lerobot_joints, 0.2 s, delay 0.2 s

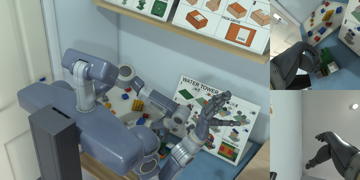R joints 23 20 24 144 33 -13 -50, 294 -417 529, 53 -74 41, -13 41 90, 96, tips 15 -12 123, 21 106 124, 4 106 125, -13 107 122, -28 104 102. L joints -21 98 -118 60 103 -107 164, 434 -45 83, -1 1 -100, -2 -100 -1, 25, tips 15 -26 124, 24 -67 125, 6 -67 125, -10 -43 56, -22 -42 51. Torso joints 544. Base. Camera -584 -744 1229, 62 53 -58, 65 -76 1
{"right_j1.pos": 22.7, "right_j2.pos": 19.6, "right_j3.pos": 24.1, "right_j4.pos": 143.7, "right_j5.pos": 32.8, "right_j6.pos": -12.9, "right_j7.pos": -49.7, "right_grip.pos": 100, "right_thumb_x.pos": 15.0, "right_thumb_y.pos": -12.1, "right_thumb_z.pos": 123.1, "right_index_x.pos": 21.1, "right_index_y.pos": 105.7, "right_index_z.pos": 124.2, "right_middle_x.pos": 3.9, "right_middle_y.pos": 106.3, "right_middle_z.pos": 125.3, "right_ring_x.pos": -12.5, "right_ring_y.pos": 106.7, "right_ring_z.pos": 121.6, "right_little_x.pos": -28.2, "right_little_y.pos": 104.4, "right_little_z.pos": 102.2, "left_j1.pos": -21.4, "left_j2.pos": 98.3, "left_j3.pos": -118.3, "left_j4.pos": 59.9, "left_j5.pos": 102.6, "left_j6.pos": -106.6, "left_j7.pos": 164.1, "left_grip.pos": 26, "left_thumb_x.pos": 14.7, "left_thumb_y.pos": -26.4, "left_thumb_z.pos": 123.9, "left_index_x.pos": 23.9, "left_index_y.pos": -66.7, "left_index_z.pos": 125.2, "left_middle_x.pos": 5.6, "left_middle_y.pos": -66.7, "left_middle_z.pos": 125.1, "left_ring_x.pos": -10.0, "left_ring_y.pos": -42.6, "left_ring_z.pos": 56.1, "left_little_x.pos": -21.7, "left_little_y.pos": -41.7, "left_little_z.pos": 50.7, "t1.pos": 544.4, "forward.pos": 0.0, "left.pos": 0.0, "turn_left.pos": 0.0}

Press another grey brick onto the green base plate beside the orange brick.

{"right_j1.pos": 22.9, "right_j2.pos": 19.4, "right_j3.pos": 23.9, "right_j4.pos": 143.7, "right_j5.pos": 33.0, "right_j6.pos": -12.7, "right_j7.pos": -49.8, "right_grip.pos": 100, "right_thumb_x.pos": 14.9, "right_thumb_y.pos": -12.0, "right_thumb_z.pos": 123.1, "right_index_x.pos": 21.1, "right_index_y.pos": 105.6, "right_index_z.pos": 124.3, "right_middle_x.pos": 3.9, "right_middle_y.pos": 106.3, "right_middle_z.pos": 125.3, "right_ring_x.pos": -12.6, "right_ring_y.pos": 106.7, "right_ring_z.pos": 121.6, "right_little_x.pos": -28.2, "right_little_y.pos": 104.3, "right_little_z.pos": 102.2, "left_j1.pos": -23.4, "left_j2.pos": 93.3, "left_j3.pos": -119.2, "left_j4.pos": 56.5, "left_j5.pos": 99.9, "left_j6.pos": -103.5, "left_j7.pos": 164.2, "left_grip.pos": 11, "left_thumb_x.pos": 19.5, "left_thumb_y.pos": -62.2, "left_thumb_z.pos": 108.9, "left_index_x.pos": 21.5, "left_index_y.pos": -48.2, "left_index_z.pos": 119.1, "left_middle_x.pos": 5.1, "left_middle_y.pos": -49.2, "left_middle_z.pos": 117.8, "left_ring_x.pos": -10.5, "left_ring_y.pos": -42.1, "left_ring_z.pos": 56.6, "left_little_x.pos": -21.3, "left_little_y.pos": -41.8, "left_little_z.pos": 50.6, "t1.pos": 544.7, "forward.pos": 0.0, "left.pos": -0.1, "turn_left.pos": 0.0}
